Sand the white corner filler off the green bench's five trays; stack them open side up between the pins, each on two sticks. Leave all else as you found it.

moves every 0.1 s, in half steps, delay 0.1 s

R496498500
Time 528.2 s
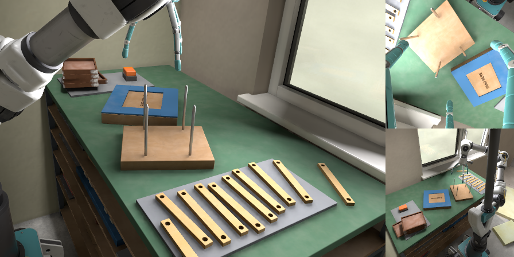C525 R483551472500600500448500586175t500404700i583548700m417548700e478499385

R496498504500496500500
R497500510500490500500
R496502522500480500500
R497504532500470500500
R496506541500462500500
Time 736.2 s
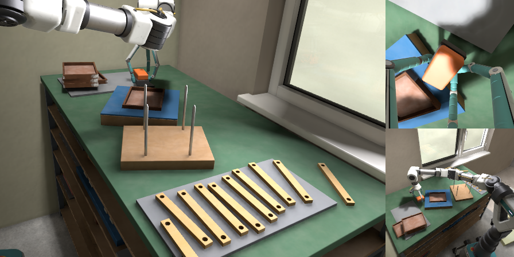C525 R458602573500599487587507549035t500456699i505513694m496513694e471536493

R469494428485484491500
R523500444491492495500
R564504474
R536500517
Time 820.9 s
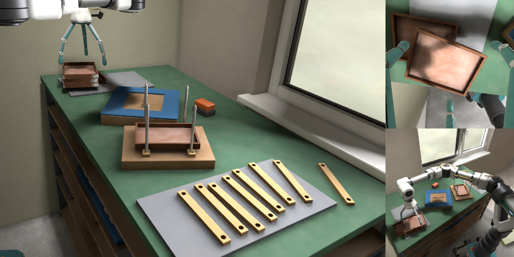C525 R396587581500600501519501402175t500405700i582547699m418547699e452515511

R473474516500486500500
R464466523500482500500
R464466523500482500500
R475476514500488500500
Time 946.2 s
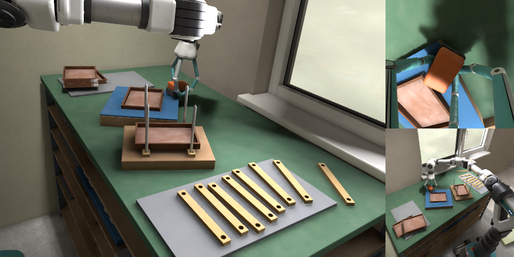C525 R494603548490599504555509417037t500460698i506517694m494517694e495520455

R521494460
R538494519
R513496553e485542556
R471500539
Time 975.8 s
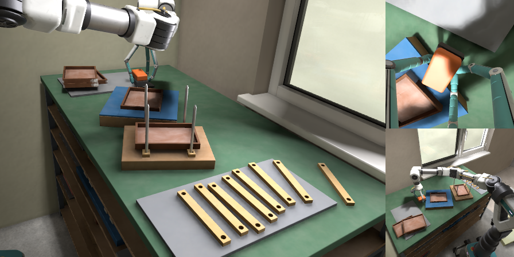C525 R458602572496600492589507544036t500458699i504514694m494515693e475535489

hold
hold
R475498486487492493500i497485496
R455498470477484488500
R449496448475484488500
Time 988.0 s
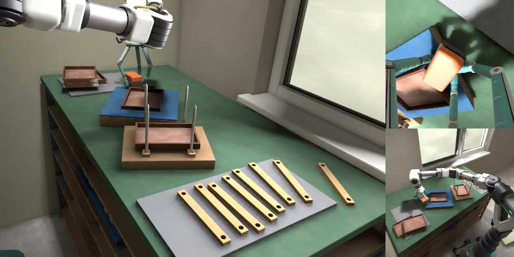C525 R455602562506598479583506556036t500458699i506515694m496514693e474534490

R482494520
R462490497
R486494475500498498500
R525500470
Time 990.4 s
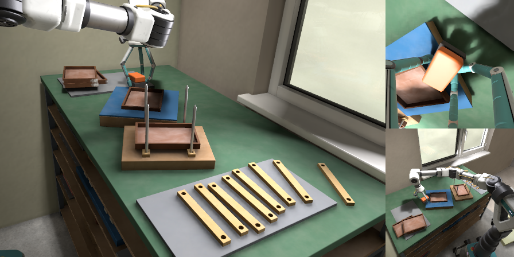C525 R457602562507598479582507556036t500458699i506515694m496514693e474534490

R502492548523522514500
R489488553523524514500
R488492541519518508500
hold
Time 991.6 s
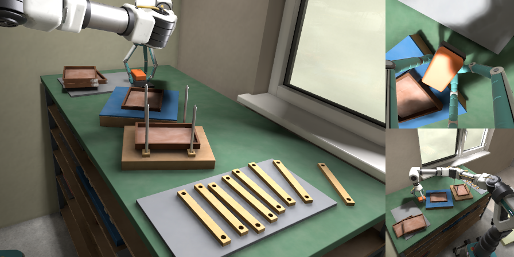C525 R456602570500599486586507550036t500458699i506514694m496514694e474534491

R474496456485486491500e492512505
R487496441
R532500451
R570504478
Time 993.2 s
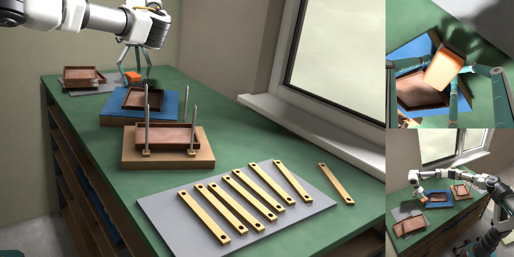C525 R452602563507597478582507556036t500458699i506514694m495514694e472535493

R538502517
R477498532
R441490509
R456490476
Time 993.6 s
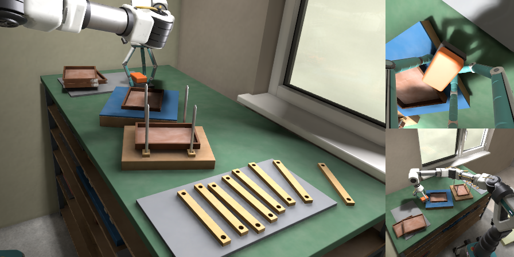C525 R456603565506597478583507556036t500458699i506514694m495514694e472535492

R521498462
R568502480
R536502517
R477498532
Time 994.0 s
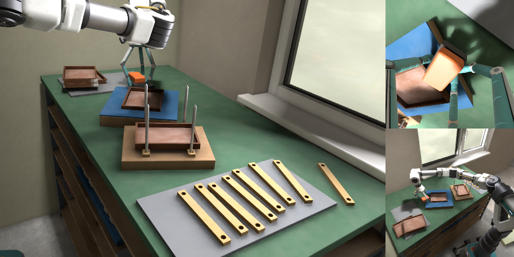C525 R458603562506597479583507556036t500458699i506515694m495514694e474534490

R441490509
R456490476
R519498462
R572502479502502502500
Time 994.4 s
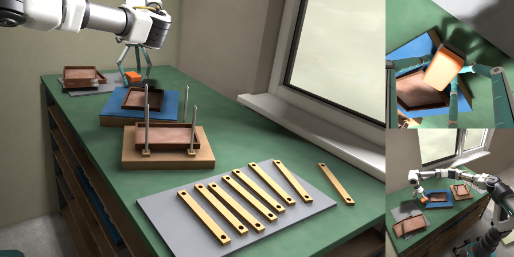C525 R453602563507597478582507556036t500458699i506514694m495514694e472535493

R566502518511510507500
R530498543519518512500
R493490553525522514500
R480488548523522512500
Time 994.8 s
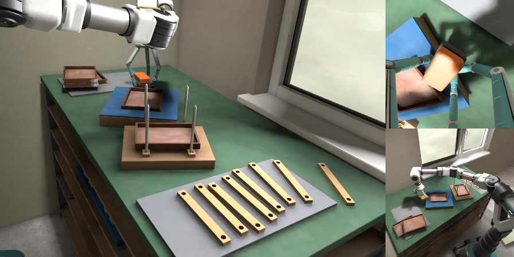C525 R461603566501599485586507551036t500458699i506514694m495514694e475534489

R485490529
hold
hold
hold
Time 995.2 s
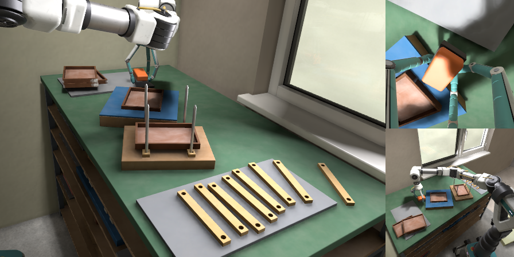C525 R458602572496600492589507545036t500458699i506514694m495514694e475535489

R498496498
hold
R495498490496496496500
R490498477485486491500
R485498467475478486500
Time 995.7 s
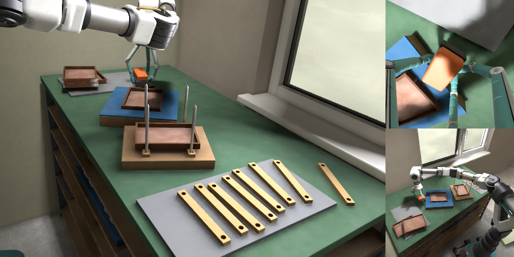C525 R458602571497600491589506546036t500458699i506514694m495514694e475535489

R483498467471474485500
R483498467475478486500
R485494463485486491500
R496498460
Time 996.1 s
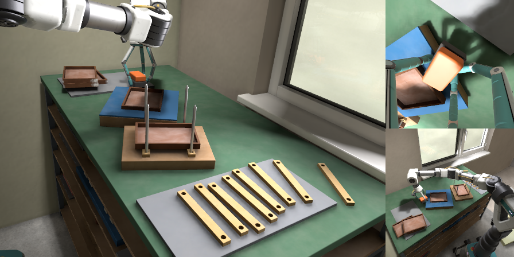C525 R456603565507597477582507556036t500458699i506514694m495514694e471534494

R519502466498498498500
R527504492504504504500
R521498528515514509500
R508492547523524514500
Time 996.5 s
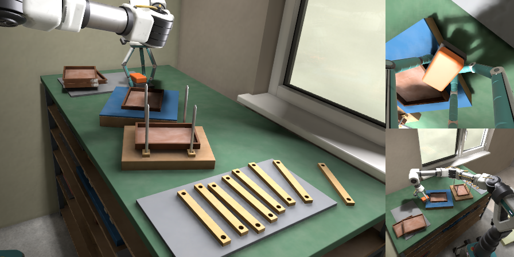C525 R459603562507597477582507556036t500458699i506514694m495514694e473534491

R497488554529526515500
R494490541525522514500
R496492522
hold
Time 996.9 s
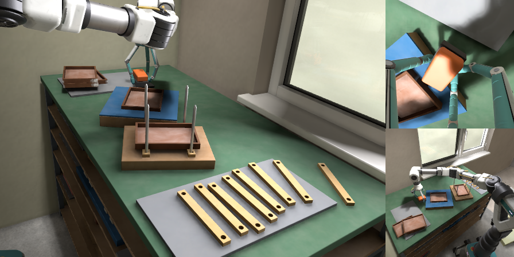C525 R458602571497600491589507546036t500458699i506514694m495514694e475534490

hold
Ri499481497m501474495
hold
hold
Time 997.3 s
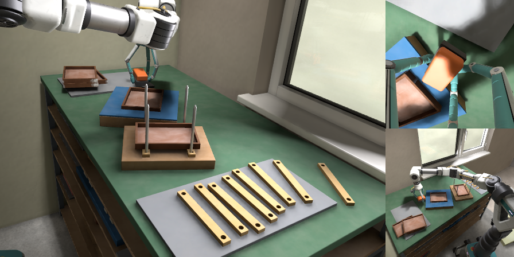C525 R458602572496600492589507545036t500458699i506514694m495514694e475534489

hold
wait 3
R503498484489490493500
R507498471479480488500
R507500467472474484500
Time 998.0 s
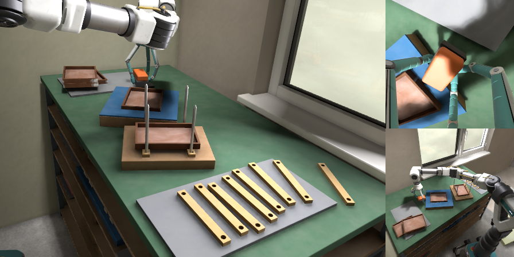C525 R459602571498599490588507547036t500458699i506514694m495514694e475534489

R503498470472474484500
R497496464481482488500
R494496456
R515500461496496496500
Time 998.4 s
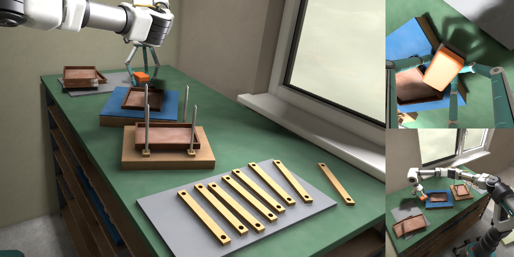C525 R460602565508597477582507557036t500458699i506514694m495514694e471533493

R536504475500500500500
R526502504509510507500
R504498526517518513500
R478492546528526516500
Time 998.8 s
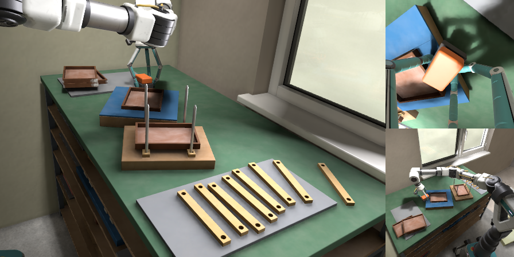C525 R463603562507597478583507556036t500458699i506514694m495514694e474533490

R465488555529526515500
R472490541521520512500
hold
Ri498480496m501475494
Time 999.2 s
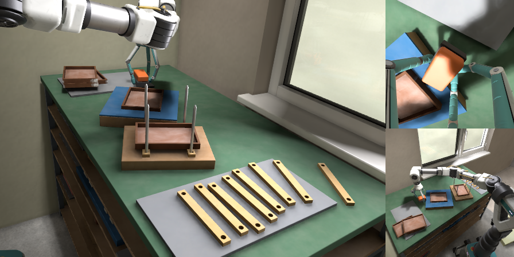C525 R459602571497600491589507545036t500458699i506514694m495514694e475534489

hold
R498496498502500500500
hold
hold
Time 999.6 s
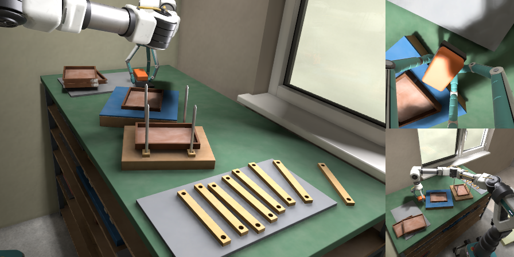C525 R458602572496600493589507545036t500458699i506514694m495514694e475534488

hold
R501496484489490493500
R503498472479480488500
R503498466472472484500
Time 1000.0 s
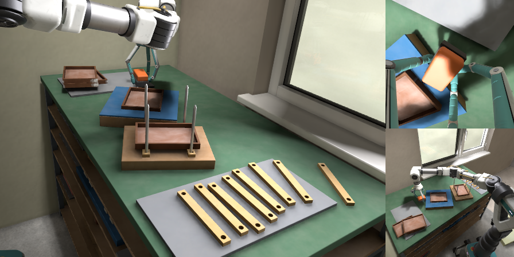C525 R459602571498599490588507547036t500458699i506514694m495514694e475534489

R501498468472472484500
R497496466481480488500
R496496460489490493500
R509500463
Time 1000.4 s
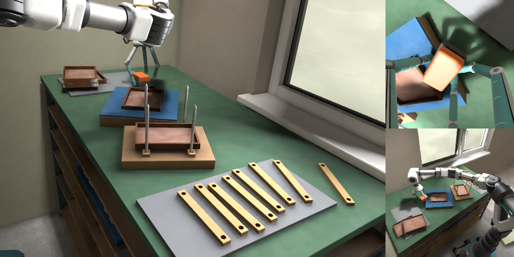C525 R460603565508597477581507558036t500458699i506514694m495514694e472533493

R526504474500502500500
R518502504509510505500
R502498526517518511500
R484492546526526516500
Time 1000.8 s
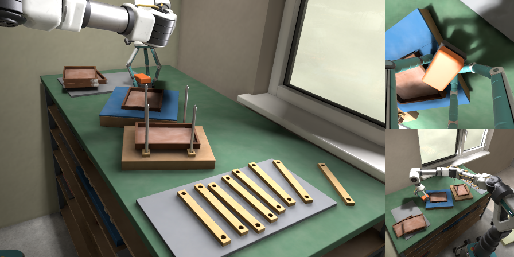C525 R462603563507597478583507556036t500458699i506514694m495514694e474533490

R475488554529528515500
R478490542521520512500e498514498
hold
hold
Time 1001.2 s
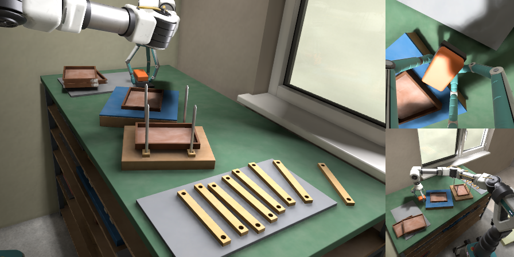C525 R459602571497600491589507545036t500458699i506514694m495514694e475534489

hold
R498496498502500500500
hold
hold
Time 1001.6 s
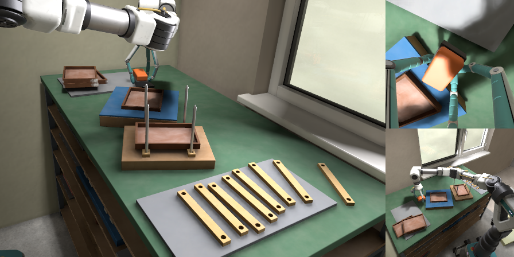C525 R458602572496600493589507545036t500458699i506514694m495514694e475535489

hold
R498478496
R500456496
R507428493
R523414486498500498500
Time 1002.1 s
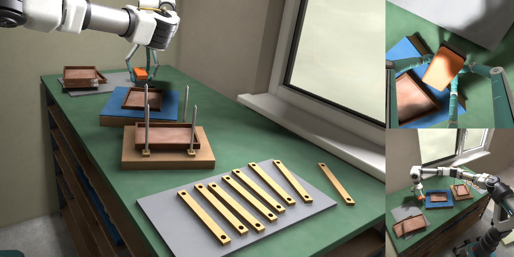C525 R458600572496600493589507545036t500458699i506514694m495514694e476534488

R553428467496500496500
R584454450494500497500
R609478438494500497500
R618490433494500497500
